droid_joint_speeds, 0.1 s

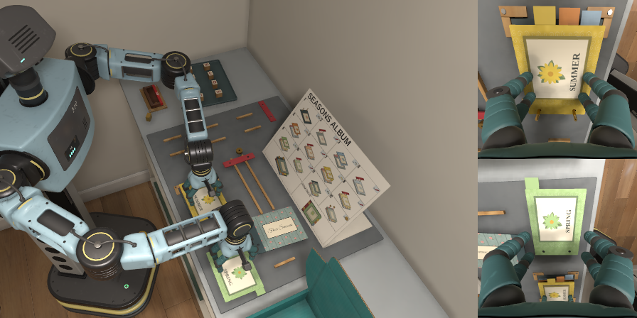R joints 85 29 -88 61 -94 87 2, 599 -207 101, 0 0 -100, -86 -50 0, 78, tips 19 -47 131, 19 47 131, -19 47 131, -19 -47 131. L joints 83 17 -96 87 -97 82 -78, 470 20 53, 0 1 -100, -85 -53 -1, 73, tips 19 46 133, 19 -44 133, -19 -44 133, -19 43 133. Torso joints 672. Base. Camera 630 -654 1132, -5 61 -79, 99 12 4

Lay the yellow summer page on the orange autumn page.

[0.00, 0.00, 0.00, 0.00, 0.00, 0.00, 0.00, 0.30, 0.000, 0.000, 0.000, 0.000, 0.000, 0.000, 0.000, 0.000, 0.000, 0.000, 0.000, 0.000, 0.16, 0.18, 0.15, 0.17, 0.14, 0.12, 0.04, 0.00, 0.000, 0.021, 0.001, 0.000, 0.010, 0.000, 0.000, 0.000, 0.000, 0.000, 0.046, -0.010, 0.000, 0.000, 0.000, 0.00]
